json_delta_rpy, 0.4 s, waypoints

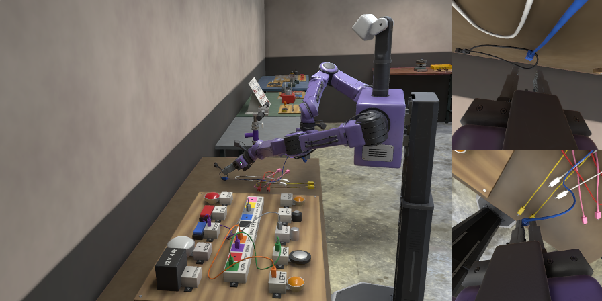R 350 -44 153, 4 7 -100, 86 -51 0, 12. L 730 -42 54, 83 2 -55, -3 100 0, 32. Base. Camera 30 1781 749, 34 -89 -29, -94 -35 -4

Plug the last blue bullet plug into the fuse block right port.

{"right": {"position": {"x": -0.2, "y": 0.1, "z": 0.1}, "rotation": {"roll": 0.4, "pitch": -0.5, "yaw": 0.4}, "grip": 0.00}, "left": {"position": {"x": 2.0, "y": -1.2, "z": -30.6}, "rotation": {"roll": -0.1, "pitch": -0.5, "yaw": -0.1}}}
